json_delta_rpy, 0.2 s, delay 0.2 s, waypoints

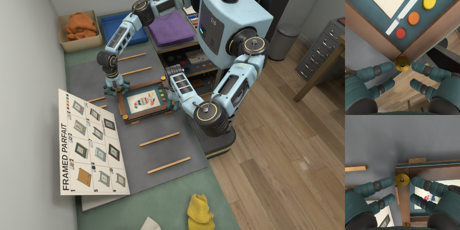R 563 -70 831, 0 9 -100, -100 7 0, 29, tips 19 -23 109, 19 23 109, -19 22 109, -19 -22 109. L 295 109 831, -7 7 -100, -72 -69 0, 29, tips 19 23 109, 19 -23 109, -19 -22 109, -19 22 109. Base. Camera 510 643 1636, -18 -51 -84, -94 34 -1

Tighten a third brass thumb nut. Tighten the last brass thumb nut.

{"right": {"position": {"x": -11.9, "y": -3.4, "z": -0.2}, "rotation": {"roll": 0.0, "pitch": 0.0, "yaw": 35.5}, "thumb": {"thumb_x": 0.0, "thumb_y": 0.1, "thumb_z": -0.2}, "index": {"index_x": 0.0, "index_y": 0.8, "index_z": -0.6}, "middle": {"middle_x": 0.0, "middle_y": -0.1, "middle_z": 0.1}, "ring": {"ring_x": 0.0, "ring_y": 0.5, "ring_z": -0.4}}, "left": {"position": {"x": -5.3, "y": -10.4, "z": -0.3}, "rotation": {"roll": 0.0, "pitch": 0.1, "yaw": 34.7}, "thumb": {"thumb_x": 0.0, "thumb_y": 0.7, "thumb_z": -1.1}, "index": {"index_x": 0.0, "index_y": -0.4, "index_z": -1.0}, "middle": {"middle_x": 0.0, "middle_y": 0.1, "middle_z": -0.5}, "ring": {"ring_x": 0.0, "ring_y": -0.6, "ring_z": -0.7}}}
